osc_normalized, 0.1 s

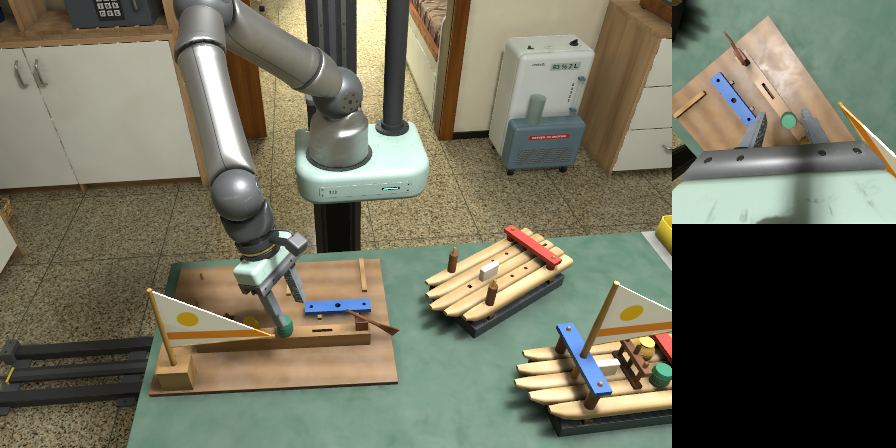R 554 -125 107, 19 27 -95, 83 -56 1, 50. Camera 1148 -72 780, -77 4 -64, 7 100 -3

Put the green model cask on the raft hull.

[0.000, -0.031, -0.006, 0.017, 0.000, -0.025, 0.09]
